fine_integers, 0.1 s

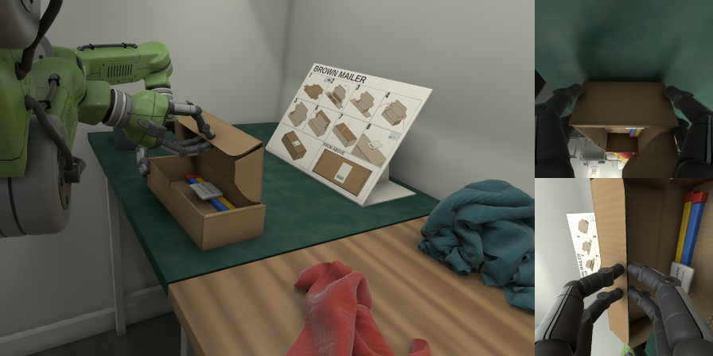R 459 -12 160, 90 -26 -35, -33 11 -94, 0, tips 18 -7 145, 18 10 149, -18 11 149, -18 -9 145. L 503 139 40, -15 -48 -87, 96 -29 0, 104, tips 19 60 146, 18 -60 147, -18 -64 146, -18 65 146. Base. Camera -13 -538 371, 73 57 -38, 64 -76 9
45884,-1220,16016,-12691,17121,-11784,32,1816,-655,14496,1842,976,14910,-1842,1051,14905,-1842,-861,14475,50327,13874,3988,22205,16574,-5967,10424,1875,5986,14628,1842,-6037,14675,-1842,-6405,14563,-1842,6460,14566,0,0,0

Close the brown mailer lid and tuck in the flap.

45847,-1318,14462,-13421,18089,-11112,166,1815,-863,14470,1842,1007,14734,-1842,1076,14723,-1842,-992,14526,50361,13893,4038,22236,16476,-5968,10440,1876,5996,14624,1842,-6106,14640,-1842,-2354,14563,-1842,2012,14566,-1,4,0
